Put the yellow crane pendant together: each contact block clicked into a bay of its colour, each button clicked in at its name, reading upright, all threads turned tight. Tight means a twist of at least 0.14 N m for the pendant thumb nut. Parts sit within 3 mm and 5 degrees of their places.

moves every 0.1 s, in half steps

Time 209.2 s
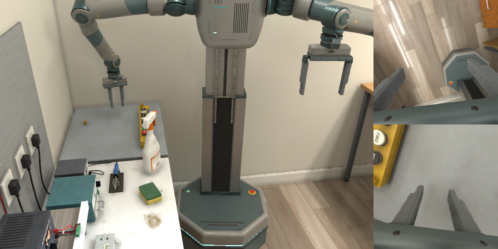C528 R398718706501600500411500454050e383577668 L620629542500600500400500504128e692580584

R365498446501394502500
R365498444499394502500
R369498445499398502500
R374496448501402502500
R391504455501414502500
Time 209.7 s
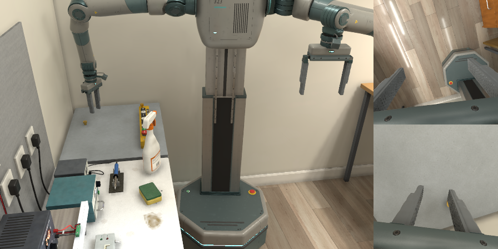C528 R369718694500600500470500405050e382573663 L620628542500600500400500504128e692580584

R415518467500432500500
R446534480500456500500
R474544491
R493540496499492502500
R500524500
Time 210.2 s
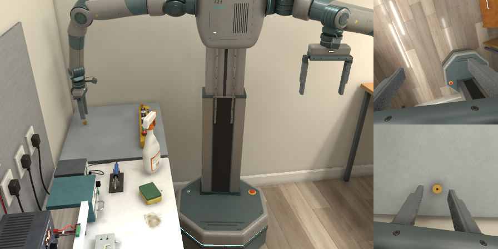C528 R357725690501600500502500400050e383580667 L620628542500600500400500504128e692580584

hold
hold
hold
R502518499501500502485
R501536498499500504500
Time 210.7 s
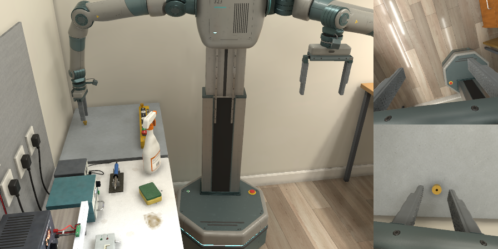C528 R357726689500600500502500400038e384581668 L620629542500600500400500504128e692580584

R501542498499500504500
R499532498
R501518502
hold
R502500501
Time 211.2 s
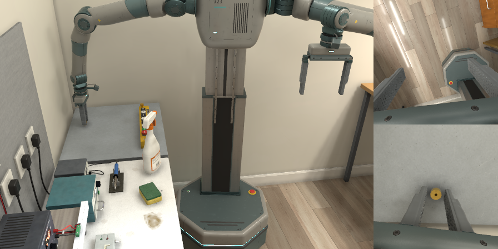C528 R357733689498600500502500400035e385587670 L620628542500600500400500504128e692580584

hold
hold
hold
R501498502500500500465
hold
hold
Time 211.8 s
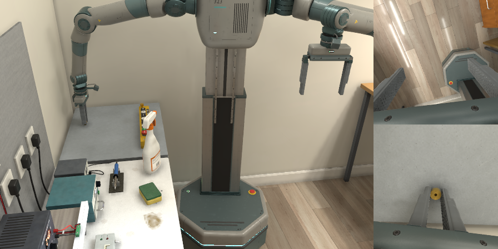C528 R356733689498600500502500400021e385588670 L620628542500600500400500504128e692580584

hold
R502492501
R502468501
R504438501
R518406490500494500500
R537394478500488500500
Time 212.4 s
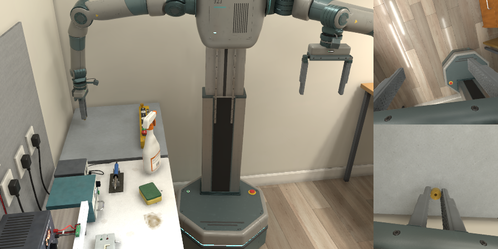C528 R357723688497600500504500400021e383579667 L620628542500600500400500504128e692580584

R562418463500480500500
R581456451500476500500
R590486446499472498500
R591496448499472498500
R589498449499470498500
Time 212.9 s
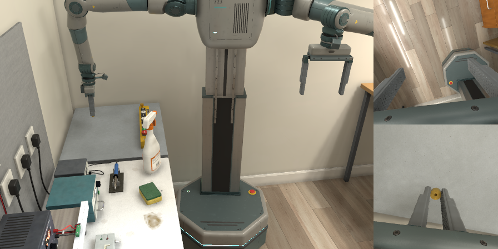C528 R374715677497600499522500402021e382566657 L620628542500600500400500504128e692580584

R588498447500472500500
R588498445500470500500
R590498446500472500500
R595498441499468498500e502504470 Le500500500
R605500433499466498500
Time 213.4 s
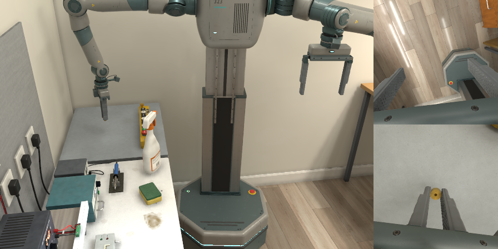C528 R393715664498600499543500410021e382565652 L620628542500600500400500504128e692580584

R613500429500462500500
R616500428500462500500
R610498434500464500500
R599498439499466498500
R590498444499470498500
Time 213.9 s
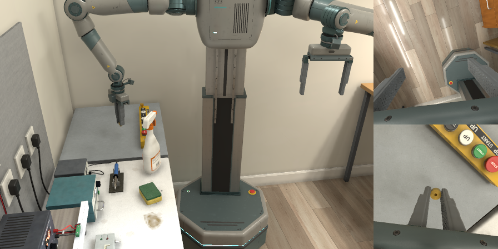C528 R416715649498600499565501424021e382570652 L620629542500600500400500504128e692579584

R593498441498468499500e510566612
R604498436498466499500e520594615
R616498426498462499500
R623500422499460498500
R609500432499464498500
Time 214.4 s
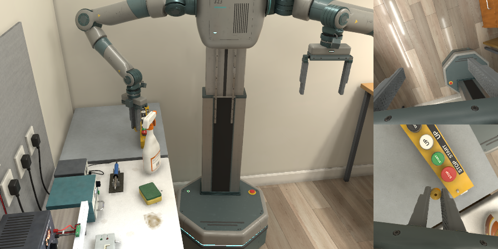C528 R438715635498600498582500443021e386590674 L620628542500600500400500504128e692580584

R581504449499472498500
R553506468499482498500
hold
hold
R501498502
